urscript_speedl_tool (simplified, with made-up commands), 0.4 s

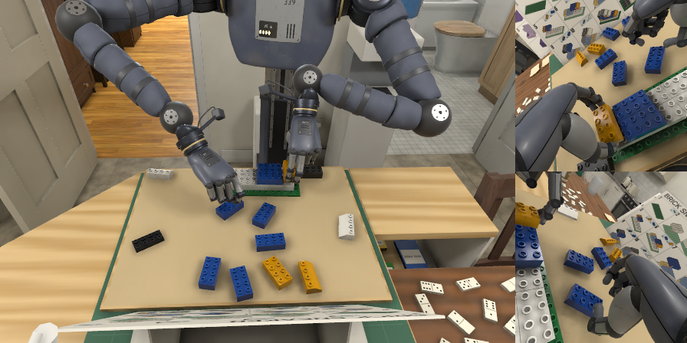R -61 563 557, 15 98 -14, 70 -20 -68, 20, tips 16 23 106, 17 71 107, 6 43 74, -10 41 66, -21 39 59. L 95 547 659, -10 99 3, -1 -3 100, 57, tips 14 -11 124, 24 -83 125, 6 -83 125, -10 -43 56, -22 -42 51. Base. Camera 618, 1 65 76, 100 -2 0

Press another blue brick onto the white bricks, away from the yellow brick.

right: speedl(in_tool([-0.001, -0.001, 0.005, 0.00, 0.00, 0.00]), a=5)
right: rq_move(203)
right: set_thumb([0.000, 0.000, 0.000])
right: set_index([0.000, 0.000, 0.000])
right: set_middle([0.000, 0.000, 0.000])
right: set_ring([0.000, 0.000, 0.000])
right: set_little([0.000, 0.000, 0.000])
left: speedl(in_tool([0.002, 0.002, 0.009, -0.01, -0.01, 0.01]), a=5)
left: rq_move(142)
left: set_thumb([0.000, 0.000, 0.000])
left: set_index([0.000, 0.000, 0.000])
left: set_middle([0.000, 0.000, 0.000])
left: set_ring([0.000, 0.000, 0.000])
left: set_little([0.000, 0.000, 0.000])
set_base([0.000, 0.000, 0.000])
